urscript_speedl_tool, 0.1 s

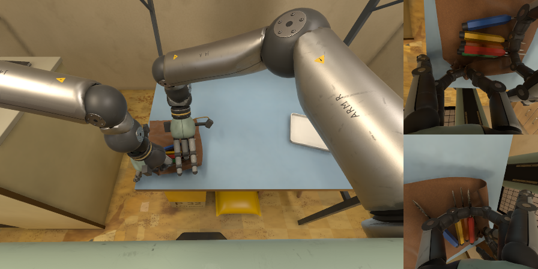R -51 555 294, 7 86 -50, 10 -50 -86, 0, tips 0 -9 129, 23 91 139, 0 5 130, -23 82 143. L -128 543 247, 14 98 12, 98 -16 12, 0, tips 0 0 143, 23 -84 143, 0 -16 145, -23 -86 142. Base. Camera 575, 0 82 57, 100 0 0

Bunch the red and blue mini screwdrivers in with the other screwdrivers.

speedl(in_tool([0.000, 0.000, 0.000, 0.00, 0.00, 0.00]), a=5) # right
rq_move(252) # right
set_thumb([0.000, -0.012, 0.000]) # right
set_index([0.000, 0.000, 0.000]) # right
set_middle([0.000, 0.012, 0.000]) # right
set_ring([0.000, 0.000, 0.000]) # right
speedl(in_tool([0.000, 0.000, 0.000, 0.00, 0.00, 0.00]), a=5) # left
rq_move(255) # left
set_thumb([0.000, 0.000, 0.000]) # left
set_index([0.000, 0.000, 0.000]) # left
set_middle([0.000, 0.000, 0.000]) # left
set_ring([0.000, 0.000, 0.000]) # left
set_base([0.000, 0.000, 0.00])
